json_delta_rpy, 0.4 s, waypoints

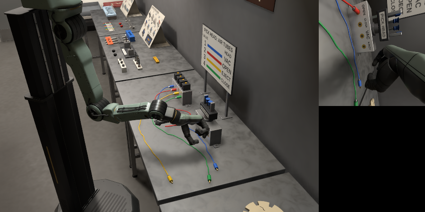R 686 31 974, 62 -24 -75, 47 88 11, 16, tips 22 32 129, 23 81 130, 8 53 90, -14 49 80. Base. Camera 956 -1050 1862, -34 77 -53, 92 38 -4

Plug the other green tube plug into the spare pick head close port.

{"arm": {"position": {"x": 48.1, "y": -83.7, "z": -12.2}, "rotation": {"roll": -4.4, "pitch": -0.4, "yaw": -26.3}, "thumb": {"thumb_x": -0.1, "thumb_y": -0.1, "thumb_z": 0.0}, "index": {"index_x": 0.0, "index_y": 0.0, "index_z": -0.1}, "middle": {"middle_x": 0.0, "middle_y": -0.1, "middle_z": -0.5}, "ring": {"ring_x": 0.0, "ring_y": 0.0, "ring_z": 0.1}}, "base": {"forward": 0.2, "left": 0.0, "turn_left": 0.0}}
